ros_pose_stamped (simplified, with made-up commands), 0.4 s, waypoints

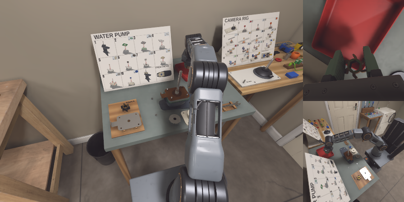R 663 -257 84, 27 -26 -93, -70 -72 0, 39. Base. Head -14 49. Camera 16 147 590, 64 -16 -75, -25 -97 0
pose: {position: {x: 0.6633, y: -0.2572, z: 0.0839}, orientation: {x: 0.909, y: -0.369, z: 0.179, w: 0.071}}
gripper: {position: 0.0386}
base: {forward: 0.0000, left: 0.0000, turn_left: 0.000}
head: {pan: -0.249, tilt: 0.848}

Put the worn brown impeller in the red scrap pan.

pose: {position: {x: 0.6716, y: -0.2654, z: 0.0608}, orientation: {x: 0.909, y: -0.370, z: 0.180, w: 0.071}}
gripper: {position: 0.0011}
